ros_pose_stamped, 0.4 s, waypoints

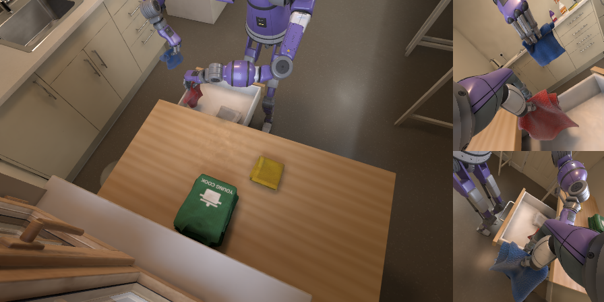R 314 -375 978, -4 -25 -97, 14 96 -26, 7, tips 14 28 125, 21 51 126, 3 50 127, -12 48 122. L 432 -241 883, 5 -34 -94, 0 94 -34, 3, tips 17 -36 124, 21 -55 126, 7 -53 126, -13 -48 122. Base. Camera 1107 332 1816, -37 -24 -90, -39 92 -8
right_pose: {position: {x: 0.3143, y: -0.3753, z: 0.9777}, orientation: {x: -0.072, y: -0.989, z: 0.129, w: 0.009}}
right_gripper: {position: 0.0074}
right_thumb: {thumb_x: 0.0141, thumb_y: 0.0280, thumb_z: 0.1254}
right_index: {index_x: 0.0214, index_y: 0.0507, index_z: 0.1258}
right_middle: {middle_x: 0.0029, middle_y: 0.0501, middle_z: 0.1267}
right_ring: {ring_x: -0.0124, ring_y: 0.0482, ring_z: 0.1224}
left_pose: {position: {x: 0.4322, y: -0.2414, z: 0.8833}, orientation: {x: -0.005, y: 0.985, z: -0.173, w: 0.024}}
left_gripper: {position: 0.0031}
left_thumb: {thumb_x: 0.0174, thumb_y: -0.0360, thumb_z: 0.1243}
left_index: {index_x: 0.0213, index_y: -0.0548, index_z: 0.1262}
left_middle: {middle_x: 0.0066, middle_y: -0.0533, middle_z: 0.1259}
left_ring: {ring_x: -0.0132, ring_y: -0.0478, ring_z: 0.1225}
base: {forward: 0.0000, left: 0.0000, turn_left: 0.000}

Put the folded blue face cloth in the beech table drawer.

right_pose: {position: {x: 0.3145, y: -0.3759, z: 0.9776}, orientation: {x: -0.072, y: -0.989, z: 0.130, w: 0.009}}
right_gripper: {position: 0.0002}
right_thumb: {thumb_x: 0.0218, thumb_y: 0.0800, thumb_z: 0.0974}
right_index: {index_x: 0.0177, index_y: 0.0223, index_z: 0.1102}
right_middle: {middle_x: 0.0057, middle_y: 0.0336, middle_z: 0.1173}
right_ring: {ring_x: -0.0121, ring_y: 0.0478, ring_z: 0.1215}
left_pose: {position: {x: 0.4388, y: -0.2547, z: 0.8289}, orientation: {x: -0.008, y: 0.984, z: -0.175, w: 0.031}}
left_gripper: {position: 0.0005}
left_thumb: {thumb_x: 0.0214, thumb_y: -0.0801, thumb_z: 0.0982}
left_index: {index_x: 0.0186, index_y: -0.0263, index_z: 0.1111}
left_middle: {middle_x: 0.0049, middle_y: -0.0382, middle_z: 0.1172}
left_ring: {ring_x: -0.0129, ring_y: -0.0467, ring_z: 0.1220}
base: {forward: -0.0001, left: -0.0001, turn_left: 0.000}
